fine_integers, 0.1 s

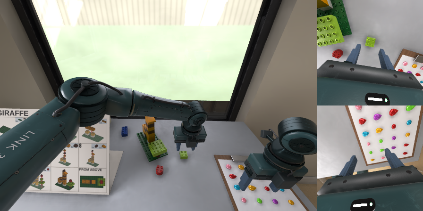R 334 -284 850, 1 -1 -100, 0 -100 1, 80. L 498 -94 818, 21 1 -98, 7 -100 1, 52. Base. Camera 119 4 1252, 85 4 -52, 4 -100 0
33438,-28364,84962,31356,-70,222,8046,49815,-9434,81837,31202,1157,3247,5219,0,0,0

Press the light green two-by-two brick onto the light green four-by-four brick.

33437,-28362,84939,31357,-70,219,8046,49822,-9420,81830,31205,1157,3245,5219,-1,-2,0
